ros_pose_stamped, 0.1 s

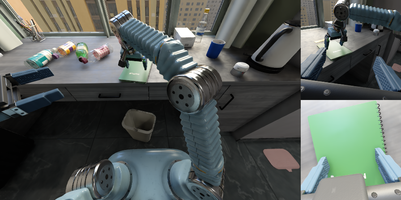R 556 66 795, 39 -8 -92, -20 -98 0, 94. L 264 266 925, 63 -77 -7, -77 -63 -11, 94. Camera 48 0 1105, 64 -1 -77, -2 -100 0
right_pose: {position: {x: 0.5556, y: 0.0661, z: 0.7954}, orientation: {x: 0.975, y: -0.097, z: 0.200, w: 0.023}}
right_gripper: {position: 0.0940}
left_pose: {position: {x: 0.2643, y: 0.2660, z: 0.9252}, orientation: {x: 0.643, y: -0.349, z: 0.632, w: 0.256}}
left_gripper: {position: 0.0940}

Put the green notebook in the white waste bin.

right_pose: {position: {x: 0.5562, y: 0.0674, z: 0.7859}, orientation: {x: 0.974, y: -0.097, z: 0.203, w: 0.021}}
left_pose: {position: {x: 0.2640, y: 0.2660, z: 0.9252}, orientation: {x: 0.642, y: -0.349, z: 0.632, w: 0.256}}
